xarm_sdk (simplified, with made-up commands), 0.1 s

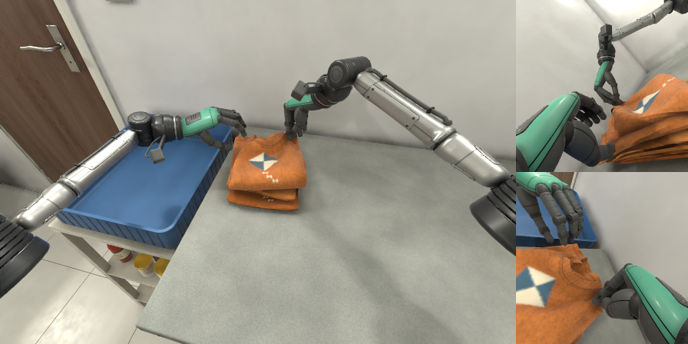R 705 -73 887, -4 6 -100, 83 56 0, 0, tips 13 52 122, 22 47 125, 2 52 128, -13 46 122, -27 49 109. L 686 82 886, 25 -67 -70, -19 68 -71, 41, tips 15 -19 124, 21 -74 125, 4 -75 125, -12 -76 121, -27 -78 109. Base. Head 2 32. Camera 190 3 1238, 72 3 -69, 3 -100 -1
right.set_servo_cartesian([704.6, -72.6, 886.5, -179.9, -4.1, 123.8])
right.set_gripper_position(0)
right.move_thumb(13.2, 51.7, 121.7)
right.move_index(21.7, 46.9, 124.5)
right.move_middle(1.7, 51.6, 127.6)
right.move_ring(-12.9, 46.5, 122.0)
right.move_little(-27.2, 48.9, 108.8)
left.set_servo_cartesian([686.0, 81.6, 886.1, -134.7, 2.3, -161.7])
left.set_gripper_position(361)
left.move_thumb(15.0, -19.0, 123.9)
left.move_index(20.7, -74.4, 124.9)
left.move_middle(4.1, -75.2, 124.8)
left.move_ring(-12.4, -75.9, 121.3)
left.move_little(-27.1, -78.0, 109.3)
base.move(0.0, 0.0, 0.0)
head.move(1.8, 31.6)

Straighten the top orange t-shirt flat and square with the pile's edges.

right.set_servo_cartesian([704.7, -72.8, 886.5, -179.9, -4.2, 123.8])
right.move_thumb(21.0, 86.5, 97.1)
right.move_index(18.2, 23.3, 111.3)
right.move_middle(5.6, 34.6, 117.5)
right.move_ring(-12.9, 46.4, 122.0)
right.move_little(-27.0, 48.7, 108.7)
left.set_servo_cartesian([689.8, 73.5, 882.3, -134.9, 2.9, -162.5])
left.set_gripper_position(369)
left.move_thumb(15.0, -18.9, 124.0)
left.move_index(20.6, -74.5, 124.9)
left.move_middle(4.1, -75.6, 124.8)
left.move_ring(-12.5, -76.1, 121.1)
left.move_little(-27.1, -77.9, 109.4)
base.move(0.0, -0.1, 0.0)
head.move(2.0, 31.7)
